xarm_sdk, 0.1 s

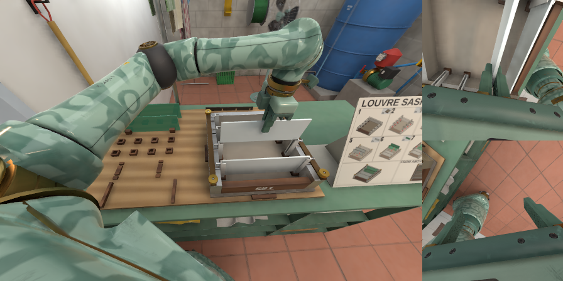R 402 -364 1058, -1 -1 -100, -1 -100 1, 110. L 543 64 947, 0 1 -100, -82 -57 0, 5. Base. Head 32 49. Camera 190 41 1243, 56 34 -75, 52 -85 0
right.set_servo_cartesian([401.7, -363.6, 1058.1, 179.6, 0.4, -0.4])
right.set_gripper_position(850)
left.set_servo_cartesian([542.6, 64.3, 947.1, -179.8, 0.3, -55.2])
left.set_gripper_position(37)
base.move(0.0, 0.0, 0.0)
head.move(31.5, 48.8)

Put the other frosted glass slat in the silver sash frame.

right.set_servo_cartesian([401.6, -363.7, 1058.1, 179.6, 0.4, -0.4])
left.set_servo_cartesian([542.1, 64.7, 942.4, -179.8, 0.3, -55.2])
left.set_gripper_position(0)
base.move(0.0, 0.2, 0.0)
